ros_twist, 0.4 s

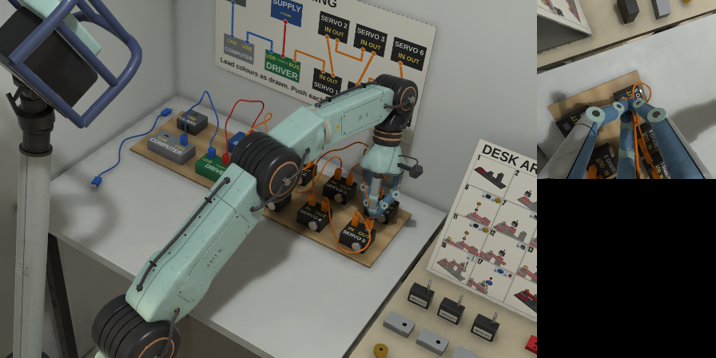R 530 -186 100, -32 -16 -93, -64 77 9, 0, tips 0 -4 148, 5 5 149, -7 4 149. Base. Camera -607 -607 1152, 66 40 -64, 56 -83 5

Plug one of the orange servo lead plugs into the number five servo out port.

twist: {linear: {x: 0.000, y: 0.000, z: -0.010}, angular: {x: 0.00, y: 0.00, z: 0.00}}
gripper: {position: 0.017}
thumb: {thumb_x: 0.000, thumb_y: 0.000, thumb_z: 0.000}
index: {index_x: 0.000, index_y: 0.000, index_z: 0.000}
middle: {middle_x: 0.000, middle_y: 0.000, middle_z: 0.000}
cmd_vel: {linear: {x: 0.000, y: 0.000}, angular: {z: 0.000}}
